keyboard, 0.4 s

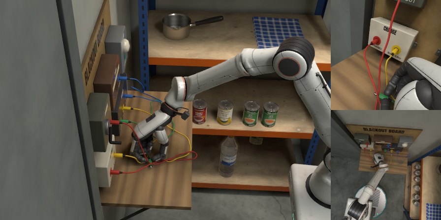R -47 1161 1064, 6 94 -35, -99 1 -15, 0, tips 25 53 154, 26 82 156, 9 62 104, -14 57 92, -30 56 84. Base. Camera 1160, 0 65 76, 100 -1 0

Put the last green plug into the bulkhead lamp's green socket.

> a1 r2 w4 middle 0 0 -5 ring 0 1 -4 little 0 1 -4
